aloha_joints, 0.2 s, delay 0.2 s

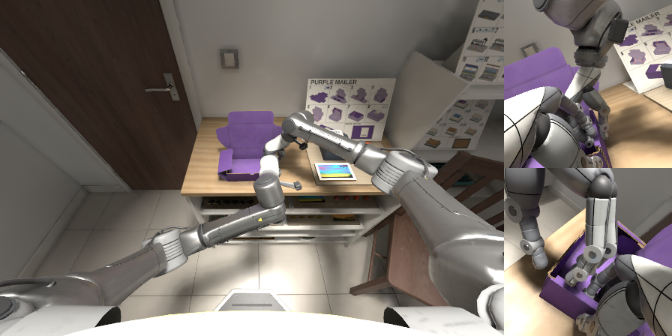R joints 56 34 -57 79 84 -68 -46, 673 -102 853, 1 -14 -99, -2 99 -14, 3, tips 17 41 132, 25 60 132, 6 61 132, -11 61 131. L joints 29 7 -61 97 -28 -75 85, 600 -95 897, 41 -23 -88, -91 -13 -40, 27, tips 15 -29 134, 24 -72 135, 7 -72 135, -11 -73 131. Torso joints 777. Base. Head 0 50. Camera 129 -1 1471, 64 0 -77, 0 -100 0
[0.504, 0.121, -1.065, 1.697, -0.488, -1.316, 1.477, 0.26, 0.015, -0.029, 0.134, 0.024, -0.072, 0.135, 0.007, -0.072, 0.135, -0.011, -0.073, 0.131, 0.971, 0.589, -0.988, 1.387, 1.466, -1.181, -0.796, 0.03, 0.017, 0.041, 0.132, 0.025, 0.060, 0.132, 0.006, 0.061, 0.132, -0.011, 0.061, 0.131, 0.777, 0.000, 0.000, 0.000, 0.002, 0.871]

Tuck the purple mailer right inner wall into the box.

[0.488, 0.113, -1.086, 1.652, -0.590, -1.292, 1.541, 0.26, 0.015, -0.029, 0.134, 0.024, -0.072, 0.135, 0.007, -0.072, 0.135, -0.011, -0.073, 0.131, 0.955, 0.581, -0.995, 1.375, 1.467, -1.174, -0.818, 0.00, 0.021, 0.073, 0.115, 0.022, 0.045, 0.126, 0.006, 0.056, 0.130, -0.011, 0.058, 0.130, 0.776, 0.000, 0.000, 0.000, 0.005, 0.870]
